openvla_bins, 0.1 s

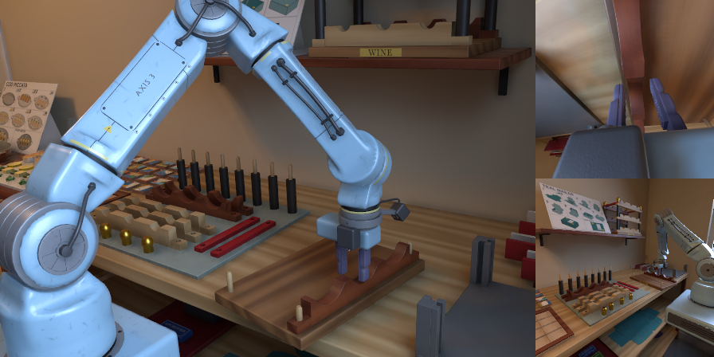R 155 156 879, 6 95 29, -72 -16 67, 32. Camera 492, -6 -95 -30

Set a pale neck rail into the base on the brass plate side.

125 124 128 128 124 127 112
